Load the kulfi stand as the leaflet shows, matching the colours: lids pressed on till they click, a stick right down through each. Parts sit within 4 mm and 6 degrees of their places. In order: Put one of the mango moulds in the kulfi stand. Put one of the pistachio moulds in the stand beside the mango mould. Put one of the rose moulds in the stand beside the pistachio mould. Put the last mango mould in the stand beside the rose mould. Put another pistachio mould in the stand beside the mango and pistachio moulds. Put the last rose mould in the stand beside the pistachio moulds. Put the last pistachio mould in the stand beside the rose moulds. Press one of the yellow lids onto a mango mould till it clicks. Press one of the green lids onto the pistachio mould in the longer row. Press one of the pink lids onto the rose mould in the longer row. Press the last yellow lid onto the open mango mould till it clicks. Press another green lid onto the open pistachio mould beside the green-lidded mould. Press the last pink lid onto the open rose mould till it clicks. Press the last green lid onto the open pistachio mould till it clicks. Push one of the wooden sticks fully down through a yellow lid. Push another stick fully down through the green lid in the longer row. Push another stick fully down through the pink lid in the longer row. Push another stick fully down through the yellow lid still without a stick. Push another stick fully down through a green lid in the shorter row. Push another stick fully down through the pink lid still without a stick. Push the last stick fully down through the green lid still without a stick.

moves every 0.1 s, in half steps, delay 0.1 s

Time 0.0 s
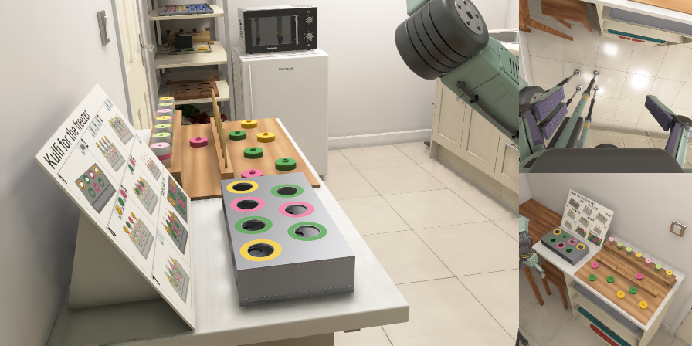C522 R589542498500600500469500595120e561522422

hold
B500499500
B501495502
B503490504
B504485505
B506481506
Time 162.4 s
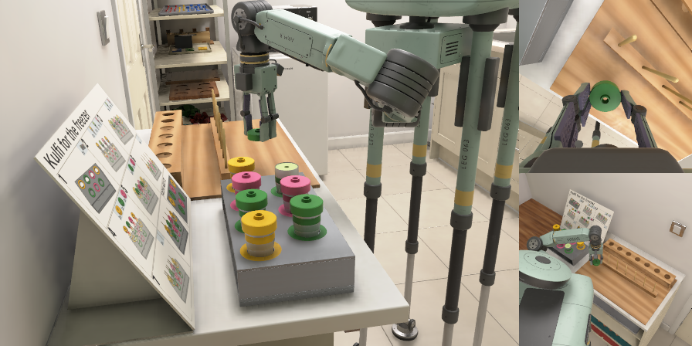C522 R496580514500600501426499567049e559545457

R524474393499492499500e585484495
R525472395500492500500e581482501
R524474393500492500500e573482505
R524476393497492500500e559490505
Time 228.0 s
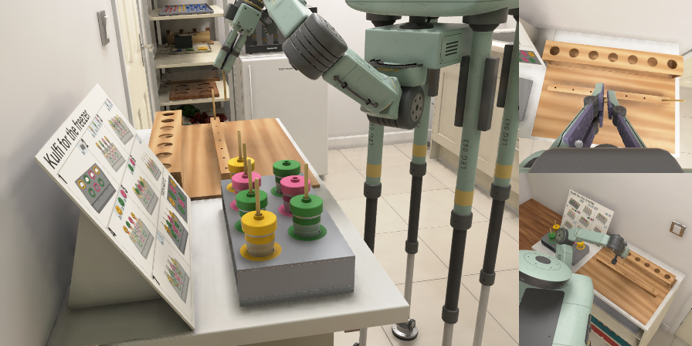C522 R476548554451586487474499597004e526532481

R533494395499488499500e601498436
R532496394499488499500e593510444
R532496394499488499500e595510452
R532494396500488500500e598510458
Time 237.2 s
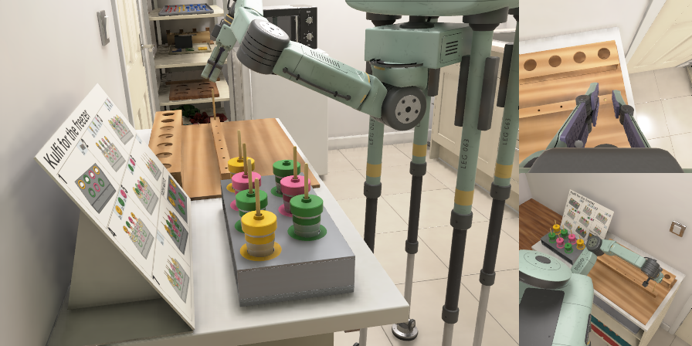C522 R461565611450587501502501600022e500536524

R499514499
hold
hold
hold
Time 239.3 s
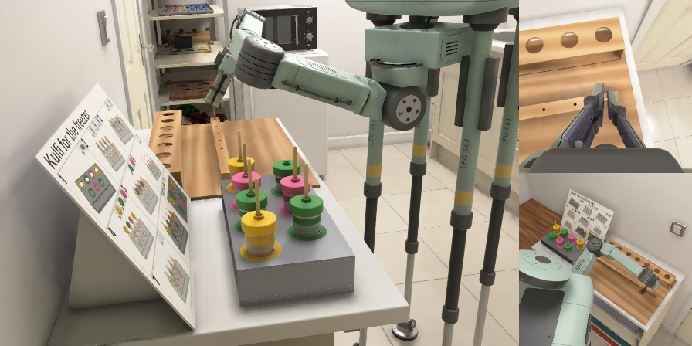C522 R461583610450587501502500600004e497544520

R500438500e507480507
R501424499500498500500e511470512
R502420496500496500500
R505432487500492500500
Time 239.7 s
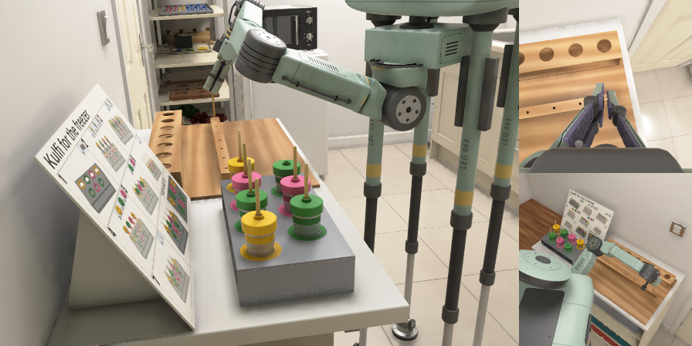C522 R461571610450587501502500600004e499539522

R511440462500490500500
R519448436500490500500
R526458413500490500500
R529468402499488499500e530494426
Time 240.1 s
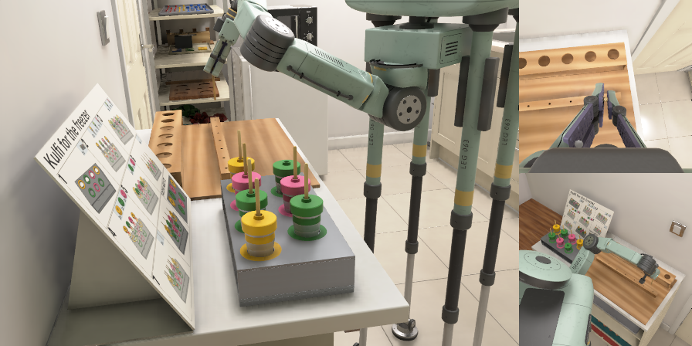C522 R464558603450587498496499600004e503533518

R531474395499490499500e531502422
R532480396499492499500e535508421
R532484396497492500500e538512421
R532486394499490499500e555500416
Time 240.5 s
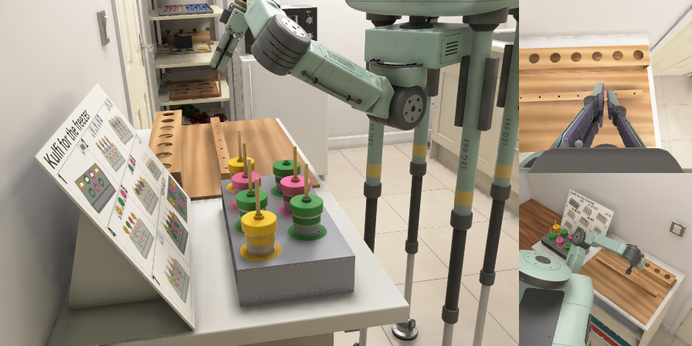C522 R470552581450587495489499599004e510533501

R532488394499490499500e572492413
R534488389499490499500e577498415
R534488392499490499500e586496422
R531488395499490499500e589498428
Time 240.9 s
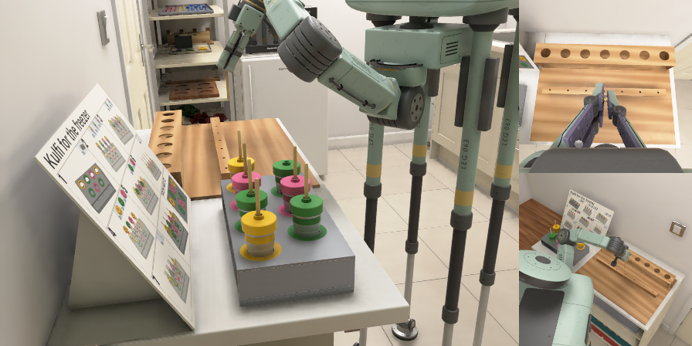C522 R478549558450586492483500599004e524533483

R533488395499490499500e600498434
R533490395499488499500e598504441
R534490392500488500500e607506447
R532488394500488500500e602510454
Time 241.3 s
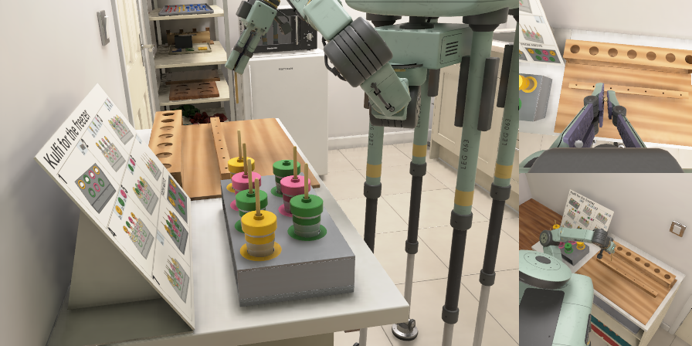C522 R485546536451586488475500597004e545533468

R532488394499490499500e606506464
R532488394499490499500e602512471
R532488396500490500500e603510481
R532488394500490500500e598514485
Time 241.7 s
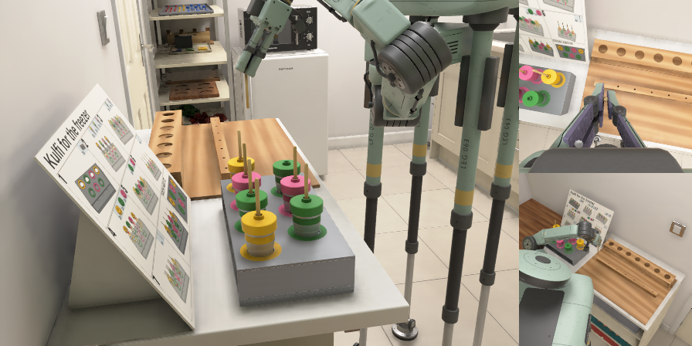C522 R491544513452587484468500595004e567536460

R533488395500492500500e598510494
R533490395499494499500e588514497
R534490392499494499500e588508506
R532492396500492500500e572512507
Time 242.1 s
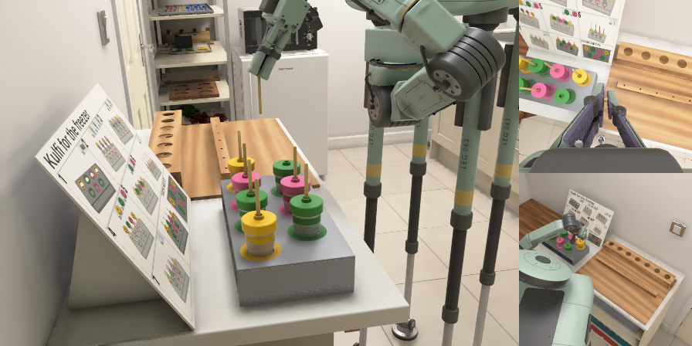C522 R499541490454587482463500593004e588539458

R532492399499492501500e554520502
R529496405497492500500e538522500
R523500419499492499500e542502510
R519504436500492500500e541494514
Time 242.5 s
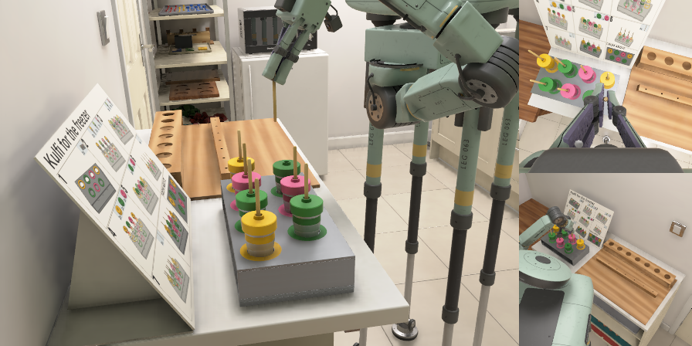C522 R505540468454587479458500591004e600543458

R513512458499492501500e531500510
R508522476499492501500
R503530492
R501532499
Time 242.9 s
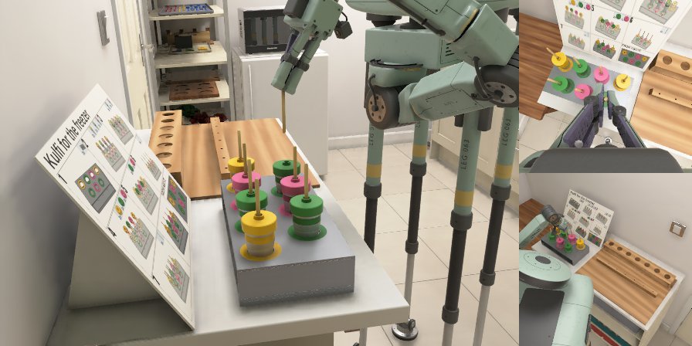C522 R508542458456586476453500588004e607543460

R500526500
R500516500
hold
hold
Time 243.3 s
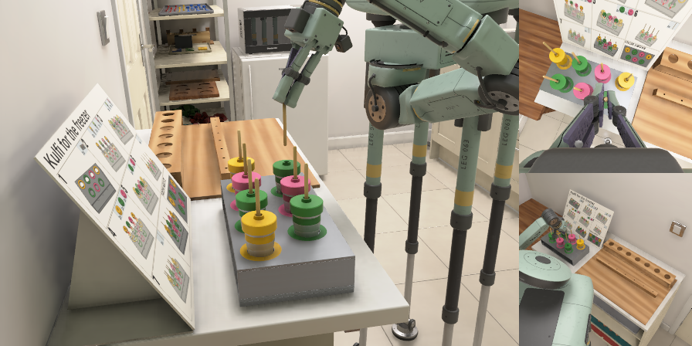C522 R509548458456586476453500588004e609547459

hold
R499510501501500499500
R500522503
R500526503
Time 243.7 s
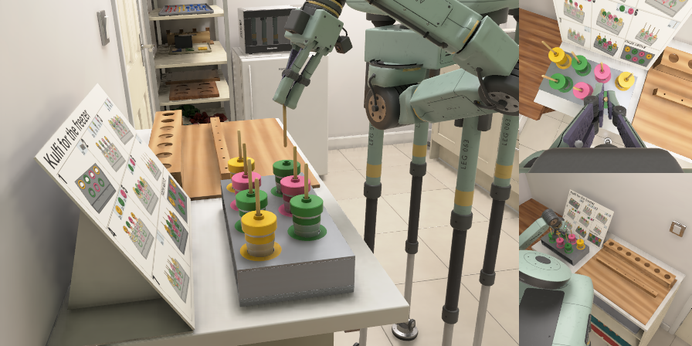C522 R508549458456587476453500588004e608547459

R501526501
R501528501
R500532500
R500536500
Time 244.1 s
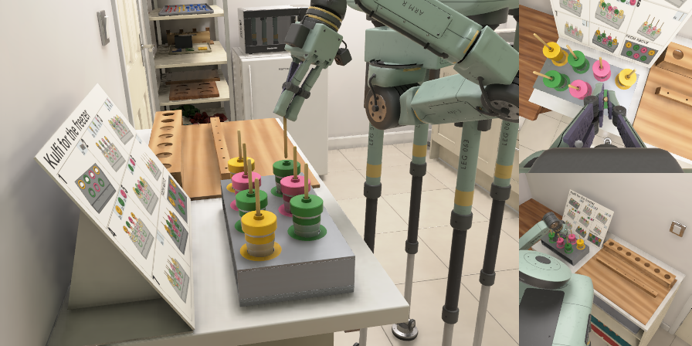C522 R509554459456587476453500588004e610550459

R501544501
R500550500
R500554500
R500546500
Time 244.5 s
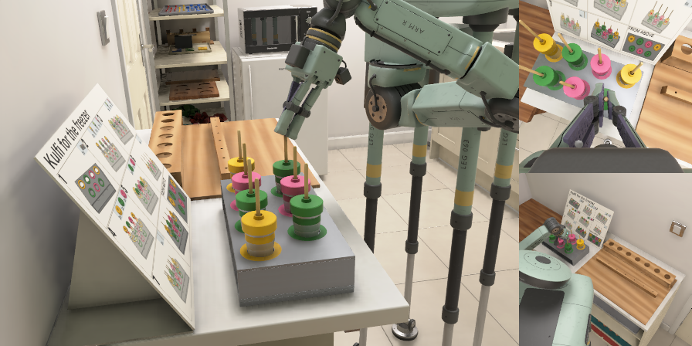C522 R509564459456587476453500588004e612556458

R500534500
R500522500
R500516500
hold
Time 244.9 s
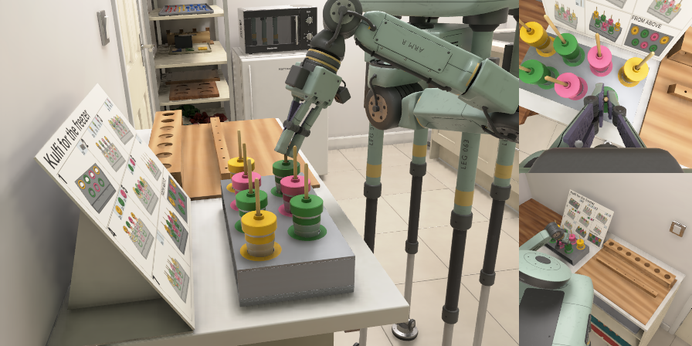C522 R508572459456587476453500588004e614561457

hold
hold
R500502500500500500516
hold
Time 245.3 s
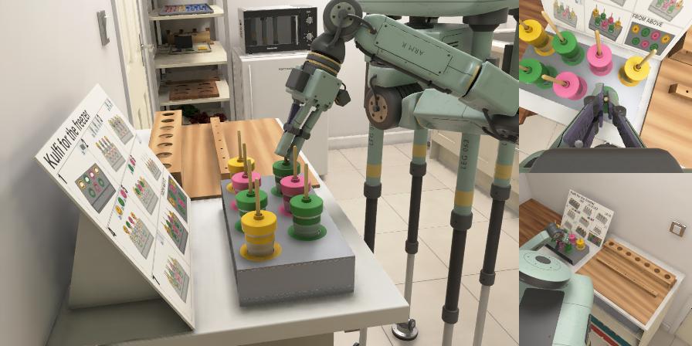C522 R509572459456587476453500588005e614561457

R500500500
hold
hold
hold
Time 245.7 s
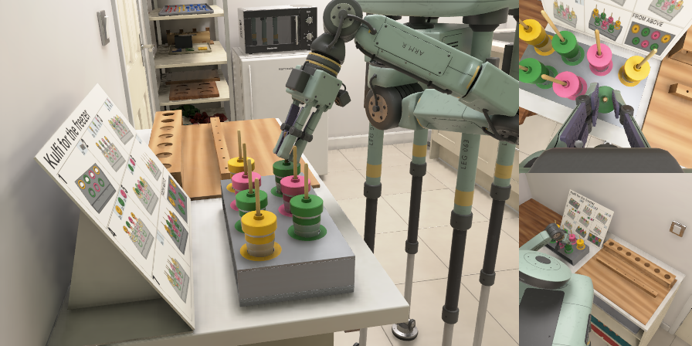C522 R509573459456587476453500588022e614561457

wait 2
R500484500
R500464500
R500442500
R501424501
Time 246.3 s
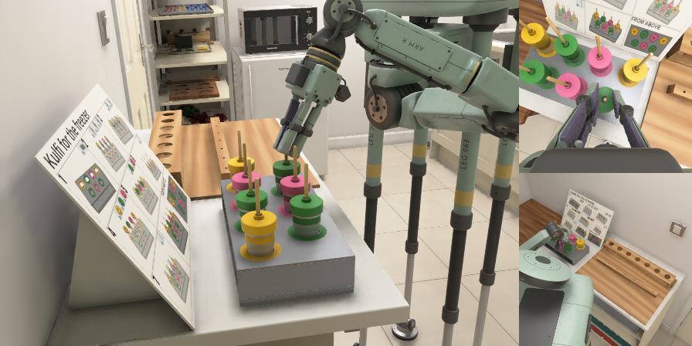C522 R509569459456587476453500588022e613559458

R505416509
R514420517
R531436534
R546452550
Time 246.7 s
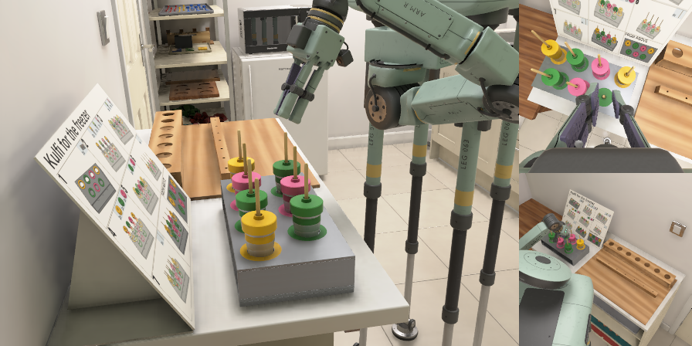C522 R510552460456587476453500588022e611549459

R548470551
R541484544e533478524
R530492532e536476527
R520494522e527480524
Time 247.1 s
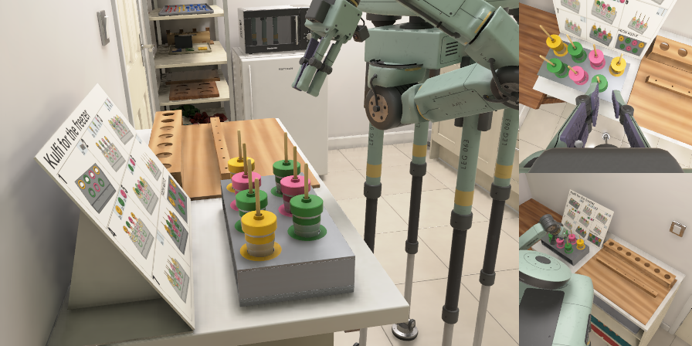C522 R519545470456587476452500588022e616544463

R510498510e514488515
Re504496504
hold
hold
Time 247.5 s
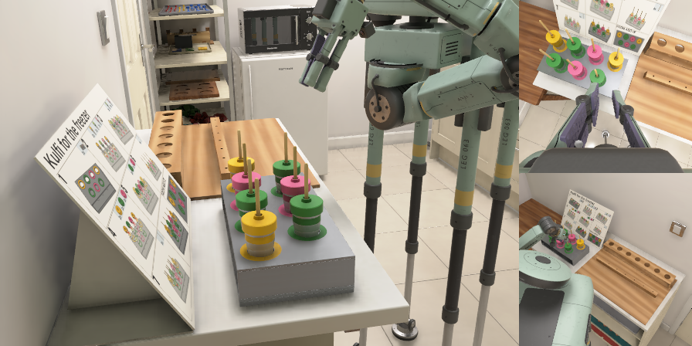C522 R522544473456587476453500588022e620542467

hold
hold
hold
hold
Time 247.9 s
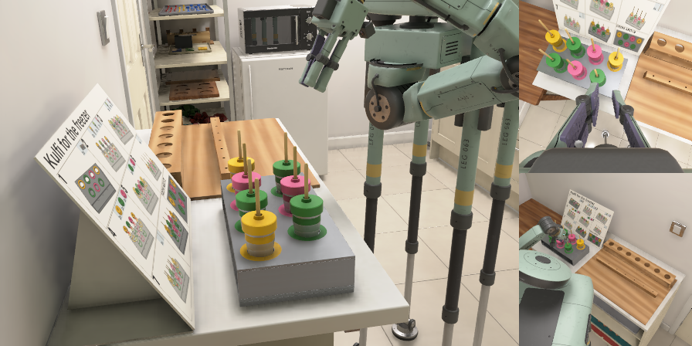C522 R522544473456587476453500588022e620542467

hold
hold
hold
hold
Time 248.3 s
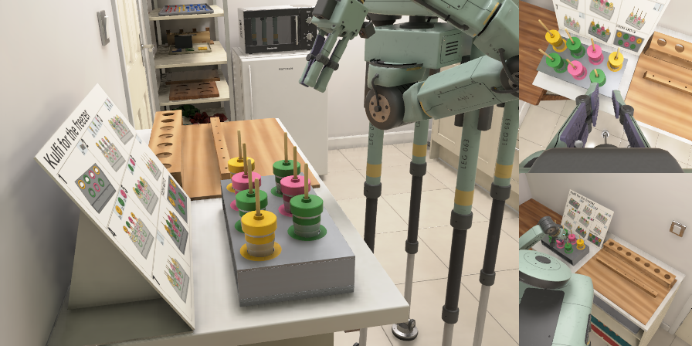C522 R522544473456587476453500588022e620542466

done
